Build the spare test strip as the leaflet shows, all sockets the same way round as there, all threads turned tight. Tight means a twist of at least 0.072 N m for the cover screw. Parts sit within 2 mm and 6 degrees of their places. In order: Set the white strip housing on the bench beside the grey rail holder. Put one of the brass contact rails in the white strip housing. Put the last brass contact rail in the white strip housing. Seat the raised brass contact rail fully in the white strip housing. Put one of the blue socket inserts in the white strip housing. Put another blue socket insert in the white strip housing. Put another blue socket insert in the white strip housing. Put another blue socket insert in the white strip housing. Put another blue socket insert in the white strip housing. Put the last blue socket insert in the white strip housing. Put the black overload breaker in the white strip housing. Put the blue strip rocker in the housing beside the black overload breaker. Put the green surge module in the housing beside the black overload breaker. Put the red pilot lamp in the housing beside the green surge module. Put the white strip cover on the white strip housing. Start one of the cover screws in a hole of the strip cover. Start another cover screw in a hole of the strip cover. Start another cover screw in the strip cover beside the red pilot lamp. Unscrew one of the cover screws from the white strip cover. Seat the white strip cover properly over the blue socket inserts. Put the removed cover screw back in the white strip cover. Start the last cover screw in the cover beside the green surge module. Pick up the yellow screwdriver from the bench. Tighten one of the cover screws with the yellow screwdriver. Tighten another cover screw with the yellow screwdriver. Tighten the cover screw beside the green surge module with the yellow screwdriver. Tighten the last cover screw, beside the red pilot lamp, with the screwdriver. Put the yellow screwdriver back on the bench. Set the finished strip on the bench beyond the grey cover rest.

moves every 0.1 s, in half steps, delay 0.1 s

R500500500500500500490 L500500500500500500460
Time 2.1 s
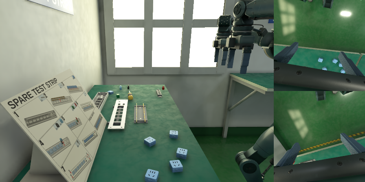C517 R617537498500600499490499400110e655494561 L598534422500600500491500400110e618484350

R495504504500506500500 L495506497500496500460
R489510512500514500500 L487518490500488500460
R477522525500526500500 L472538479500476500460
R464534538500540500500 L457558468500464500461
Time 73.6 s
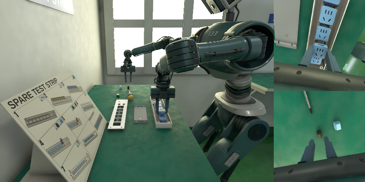C517 R485587588501600499400501497026e557513590 L532591450501600501600499501033e534514377

L500520500
L500516500
L500514500
L500512500
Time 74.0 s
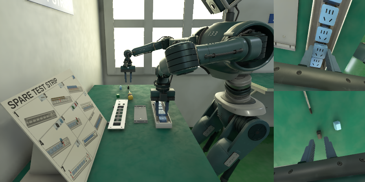C517 R485587588501600499400501497026e557513590 L532595450501600501600499501033e534516378

hold
hold
hold
L500500497
L499496496
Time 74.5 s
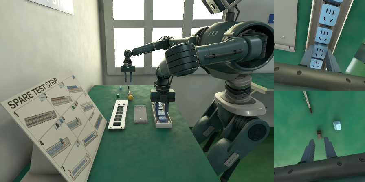C517 R485587588501600499400501497026e557513590 L532596450500600501600500501033e534516378

L500496494
L502498496
L500504497
L499506498
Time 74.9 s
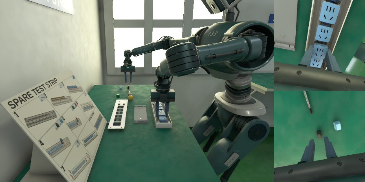C517 R485587588501600499400501497026e557513590 L532595449500600501600500501033e535516377

L500504500
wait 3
L500502503
hold
hold
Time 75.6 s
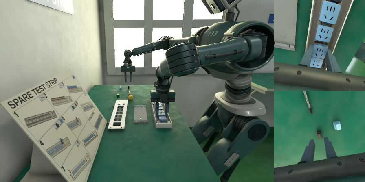C517 R485587588501600499400501497026e557513590 L532596449500600500600500501033e535516377

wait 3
L501500502
L501496502
hold
hold
L500504500
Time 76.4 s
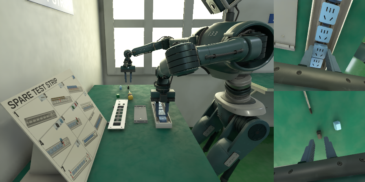C517 R485587588501600499400501497026e557513590 L532595449501600501600499501033e534516377

L500506500
hold
hold
hold
L502502499
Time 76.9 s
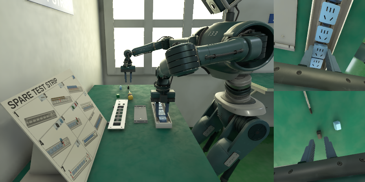C517 R485587588501600499400501497026e557513590 L532596449500600500600500501033e534516378

L500502497
hold
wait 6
L498502501
hold
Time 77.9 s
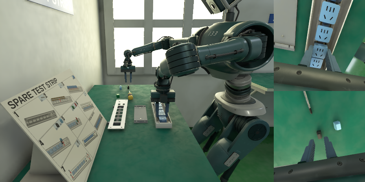C517 R485587588501600499400501497026e557513590 L532596449500600501600500501033e535516377

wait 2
L500498500
L499496498
hold
L498500501
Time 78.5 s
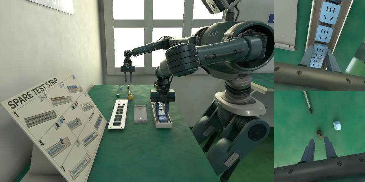C517 R485587588501600499400501497026e557513590 L532595449501600501600499501033e535516377

L498504501
L498506501
L500504500
hold
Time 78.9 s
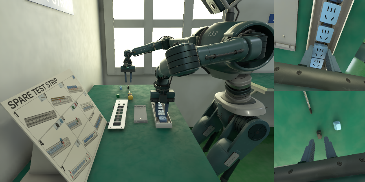C517 R485587588501600499400501497026e557513590 L532596449500600501600500501033e535516377

hold
L502502499
L503502500
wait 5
L503502500
hold
L503502503
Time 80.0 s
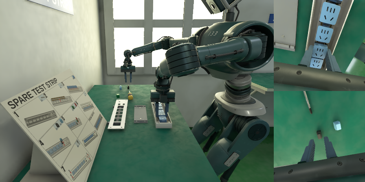C517 R485587588501600499400501497026e557513590 L532596449500600501600500501033e535516377

hold
hold
hold
hold
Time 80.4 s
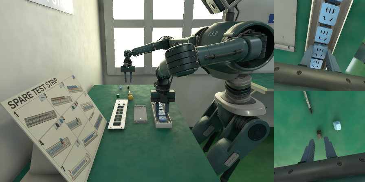C517 R485587588501600499400501497026e557513590 L532596450501600501600499501033e534517378

R500506500
R500516500
R499526498 L498502501
R500532497 L497504503e497494505
R499528498 L497504503
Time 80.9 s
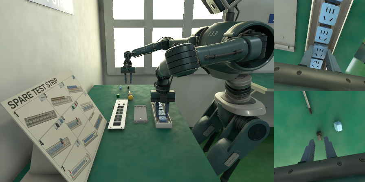C517 R485590587501600499400501497026e556514589 L532596450501600501600499501033e534517378

R499520498 L497502503
R499510498
hold
hold
